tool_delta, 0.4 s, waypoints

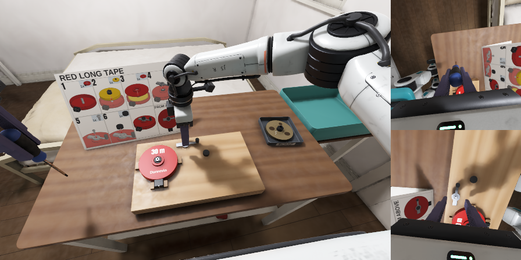R -40 464 362, 0 100 0, 16 0 -99, 56. L -378 302 199, 0 100 0, -19 0 98, 29. Base. Head -8 50. Camera 1347, 0 77 64, 100 0 0

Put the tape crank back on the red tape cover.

R500500548500501499490 L500500500500500500492 B500500500
